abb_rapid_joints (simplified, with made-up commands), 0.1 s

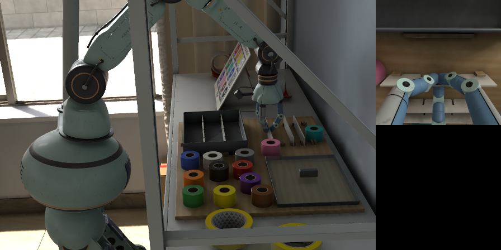R joints 8 32 95 1 47 -58, 513 -70 42, 0 0 -100, 65 76 0, 0, tips 0 -7 146, 6 3 145, -9 5 147. Torso joints 281. Base. Camera -1 -1599 736, 15 91 -39, 98 -19 -5
MoveAbsJ [7.6,31.5,94.5,1.3,46.6,-58.0], v10, fine, tool0;
g_MoveTo 0.0;
Set_thumb [0.0,-6.9,146.0];
Set_index [5.9,2.9,145.5];
Set_middle [-8.7,5.4,146.7];
Set_torso [281.0];
Set_base [0.0,0.0,0.0];

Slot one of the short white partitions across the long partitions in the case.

MoveAbsJ [7.6,29.6,93.9,1.3,49.0,-58.0], v100, fine, tool0;
g_MoveTo 7.2;
Set_thumb [0.0,7.5,136.6];
Set_index [-11.8,-7.1,132.1];
Set_middle [12.5,-7.1,131.9];
Set_base [-0.1,-0.1,0.0];
